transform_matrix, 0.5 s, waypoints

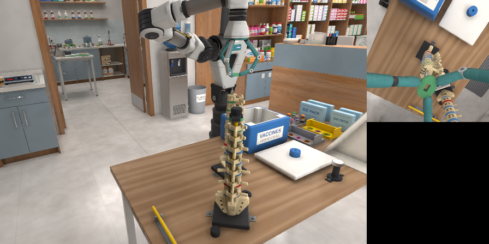R 485 -405 372, 0 -1 -100, 100 -10 0, 28, tips 0 -20 167, 18 10 167, -18 10 167. Base. Camera 1113 -1048 566, -77 52 -36, 57 82 -3
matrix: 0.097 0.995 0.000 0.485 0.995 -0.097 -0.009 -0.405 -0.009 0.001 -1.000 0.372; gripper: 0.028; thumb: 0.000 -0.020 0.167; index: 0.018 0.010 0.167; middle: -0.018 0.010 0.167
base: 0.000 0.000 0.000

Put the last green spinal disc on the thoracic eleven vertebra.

matrix: 0.097 0.995 -0.015 0.484 0.995 -0.097 0.021 -0.408 0.019 -0.017 -1.000 0.334; gripper: 0.013; thumb: 0.000 -0.016 0.165; index: 0.013 0.008 0.165; middle: -0.014 0.008 0.165
